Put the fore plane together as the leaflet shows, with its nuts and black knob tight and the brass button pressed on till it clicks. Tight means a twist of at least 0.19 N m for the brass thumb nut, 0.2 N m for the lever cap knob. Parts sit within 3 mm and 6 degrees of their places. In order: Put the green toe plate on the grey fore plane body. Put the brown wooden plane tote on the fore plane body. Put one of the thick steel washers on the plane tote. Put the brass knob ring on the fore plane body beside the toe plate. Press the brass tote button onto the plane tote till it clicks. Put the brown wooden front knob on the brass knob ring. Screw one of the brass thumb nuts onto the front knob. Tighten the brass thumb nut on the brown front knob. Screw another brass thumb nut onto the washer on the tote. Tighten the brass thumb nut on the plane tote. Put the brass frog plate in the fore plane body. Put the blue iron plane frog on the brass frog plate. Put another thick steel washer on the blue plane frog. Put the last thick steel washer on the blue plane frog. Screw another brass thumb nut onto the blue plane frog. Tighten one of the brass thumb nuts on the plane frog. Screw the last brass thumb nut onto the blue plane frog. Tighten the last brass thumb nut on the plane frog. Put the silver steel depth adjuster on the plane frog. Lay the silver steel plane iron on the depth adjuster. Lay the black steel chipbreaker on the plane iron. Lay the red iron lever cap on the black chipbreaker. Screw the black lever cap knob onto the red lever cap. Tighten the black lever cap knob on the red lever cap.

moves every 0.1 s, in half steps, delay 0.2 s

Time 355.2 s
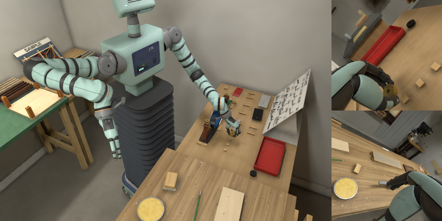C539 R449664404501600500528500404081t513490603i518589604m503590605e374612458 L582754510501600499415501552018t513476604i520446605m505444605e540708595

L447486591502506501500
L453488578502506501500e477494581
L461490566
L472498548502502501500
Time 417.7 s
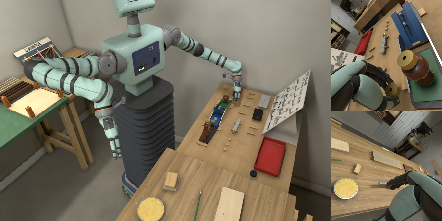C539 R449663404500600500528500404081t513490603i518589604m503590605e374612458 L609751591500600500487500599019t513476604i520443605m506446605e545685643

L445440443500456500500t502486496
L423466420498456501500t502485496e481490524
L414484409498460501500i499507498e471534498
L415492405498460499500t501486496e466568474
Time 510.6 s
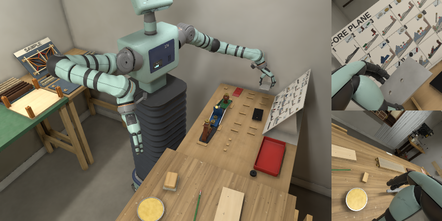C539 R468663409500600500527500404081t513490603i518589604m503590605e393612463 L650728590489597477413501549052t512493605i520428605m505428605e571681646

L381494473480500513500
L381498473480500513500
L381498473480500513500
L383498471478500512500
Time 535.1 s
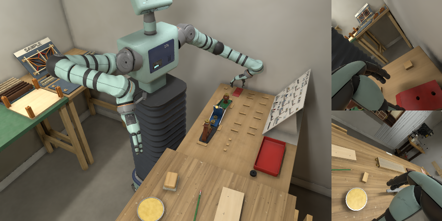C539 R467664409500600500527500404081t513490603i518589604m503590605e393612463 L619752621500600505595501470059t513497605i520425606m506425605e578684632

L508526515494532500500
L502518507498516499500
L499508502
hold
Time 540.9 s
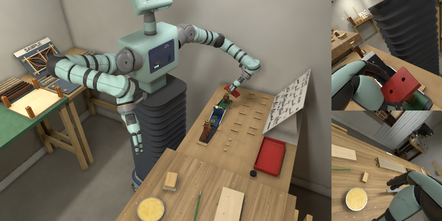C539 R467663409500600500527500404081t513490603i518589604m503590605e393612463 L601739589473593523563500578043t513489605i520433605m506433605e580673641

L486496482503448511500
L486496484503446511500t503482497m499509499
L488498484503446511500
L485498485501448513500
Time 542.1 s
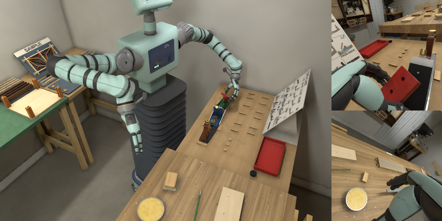C539 R467663409500600500527500404081t513490603i518589604m503590605e393612463 L592741576448579469449500586043t514489605i520433605m505433606e562674659

L483512485491448510500
L480516482492450508500
L480518482490454506500
L483514485493470502500
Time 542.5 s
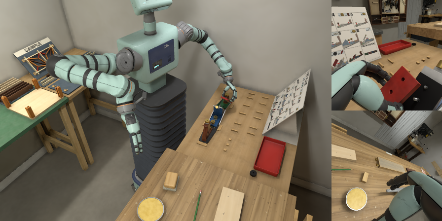C539 R467663409501600500527500404081t513490603i518589604m503590605e393612463 L589744572459573445419499559043t512489605i520433605m505433606e556675662

L489510488498488501500
L496504493498496499500
Lt503481497m500509497
L498496501
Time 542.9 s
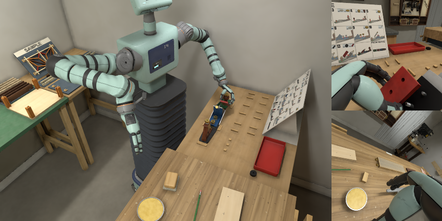C539 R467663409500600500527500404081t513490603i518589604m503590605e393612463 L587747569467570437411500547043t512489605i520433605m505433606e557674661

hold
hold
hold
hold
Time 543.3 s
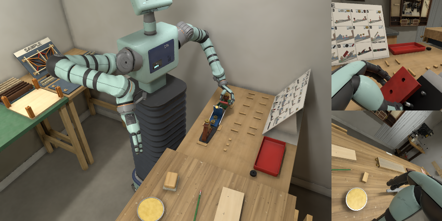C539 R467663409501600500527500404081t513490603i518589604m503590605e393612463 L587747569467570437412501547043t512489605i520433605m505433605e557675661

L499496498
hold
hold
hold
L490494506501500502500
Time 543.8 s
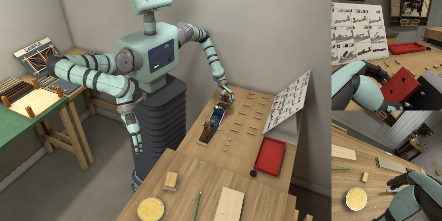C539 R467663409501600500527500404081t513490603i518589604m503590605e393612463 L587747568467570437412501547043t512489605i520433605m505433605e558674661

L479492509t504481497
L476492510499500502500
L476492510499500504500
L484496504
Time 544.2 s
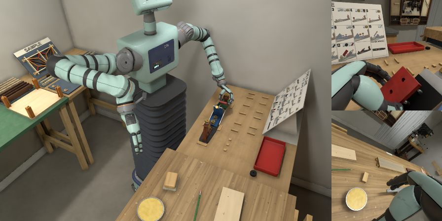C539 R467663409500600500527500404081t513490603i518589604m503590605e393612463 L584747569466570437412499547043t513489605i520433605m505433605e558672662

L492498498
hold
L499498498e499504498
Le498502499
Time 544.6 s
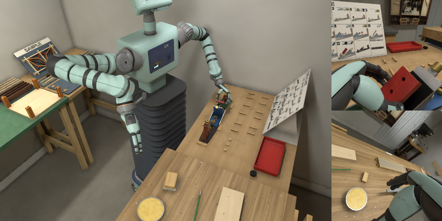C539 R467663409501600500527500404081t513490603i518589604m503590605e393612463 L581747570465570437412498547043t514489605i520433605m505433605e558671663

hold
hold
hold
L498496491493504496500t501481497
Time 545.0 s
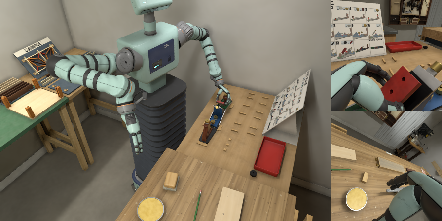C539 R467663409501600500527500404081t513490603i518589604m503590605e393612463 L581747570465570437412498547043t514489605i520433605m505433605e558672663

L501498498491506493500
L503502511
hold
hold
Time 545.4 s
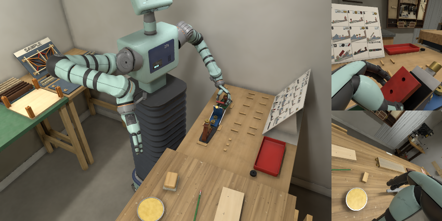C539 R467663409501600500527500404081t513490603i518589604m503590605e393612463 L581747569465568436413502549043t513489605i520433605m505433605e546681664

hold
hold
hold
L498496499499500502500
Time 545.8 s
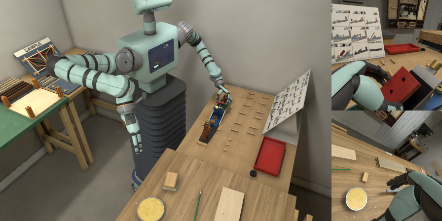C539 R467663409500600500527500404081t513490603i518589604m503590605e393612463 L581747570466568435413502549043t513489605i520433605m505433605e545681663

L497498497499498504500
L497500497
L499500498
L499500496
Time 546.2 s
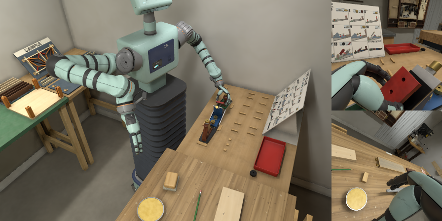C539 R467663409501600500527500404081t513490603i518589604m503590605e393612463 L581748569465567435412501548043t513489605i520433605m505433605e546681663

L497502495
hold
hold
L500496500
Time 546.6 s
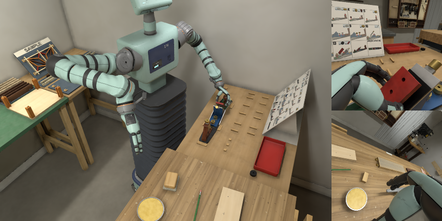C539 R467663409501600500527500404081t513490603i518589604m503590605e393612463 L580749568465567435412501548043t513489605i520433605m505433605e546682663

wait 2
L500498500501502504500
L502500499502504507500
L503500497502502507500
L501500498501502504500
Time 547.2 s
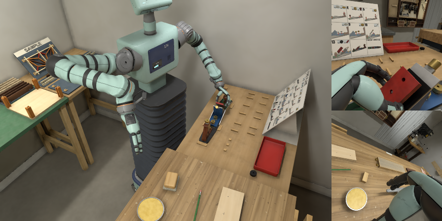C539 R467663409501600500527500404081t513490603i518589604m503590605e393612463 L580749568462567436413498549043t513489605i520434605m505433605e548682662

L499502498
L499502498
L499500498499496498500
L497500497500494494500
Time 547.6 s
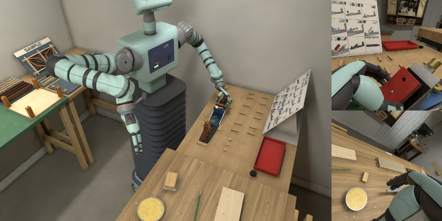C539 R467663409501600500527500404081t513490603i518589604m503590605e393612463 L580750567461566436413497550043t513489605i520434605m505434605e549682661

L493500494502496492500
L495498495504498495500
L499498498503498497500
L500498500503500497500e537478488
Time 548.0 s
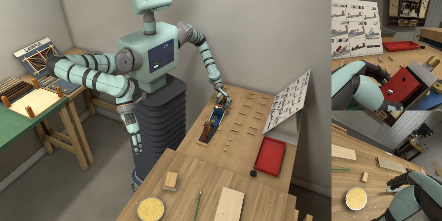C539 R467663409501600500527500404081t513490603i518589604m503590605e393612463 L579751566466569436412500547043t513489605i520434605m505434605e556677660

L498498499
L497500497t502486498i499507499m500506499
Lt501495500i500502500m500502500
Lt500501500i500499500m500499500
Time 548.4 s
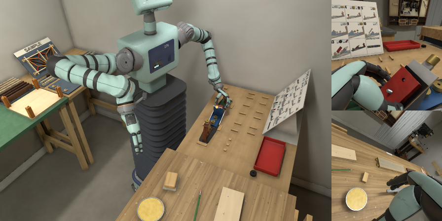C539 R467663409501600500527500404081t513490603i518589604m503590605e393612463 L579751566467570437412501547043t513489605i520434605m505433605e561675659

Lt500502500i500499500m500499500
Lt500502500i500498500m500498500
Lt500502500i500498500m500498500
Lt500505500i500494500m500495500
Lt501506500i500495500
